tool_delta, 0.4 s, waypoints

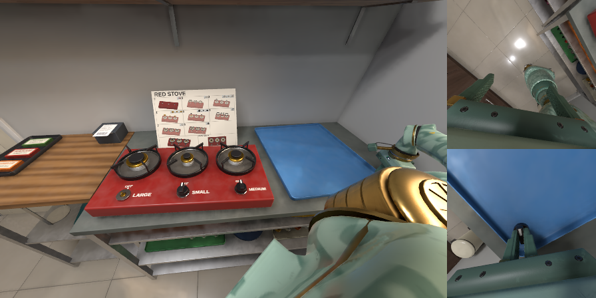R 637 488 396, 0 100 0, 26 0 97, 11. L -457 235 -96, 0 100 0, 76 0 65, 110. Base. Head -41 40. Camera 519, 0 64 77, 100 0 0

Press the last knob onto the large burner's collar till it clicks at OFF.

R504500474500500500489 B500500500
